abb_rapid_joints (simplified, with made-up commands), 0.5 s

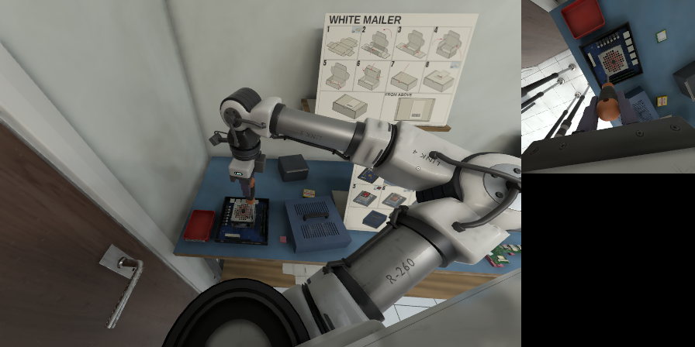R joints 84 110 -69 129 -62 93 -11, 564 -82 251, 0 -1 -100, 86 -51 0, 31. Torso joints 678. Base. Head -16 45. Camera 248 -23 622, 68 -20 -71, -28 -96 0
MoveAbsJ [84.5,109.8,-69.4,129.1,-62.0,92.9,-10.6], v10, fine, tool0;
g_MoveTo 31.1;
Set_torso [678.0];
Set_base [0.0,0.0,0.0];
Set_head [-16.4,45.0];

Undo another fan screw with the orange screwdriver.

MoveAbsJ [84.3,108.7,-69.9,129.5,-63.1,93.0,17.5], v20, fine, tool0;
g_MoveTo 21.5;
Set_torso [676.5];
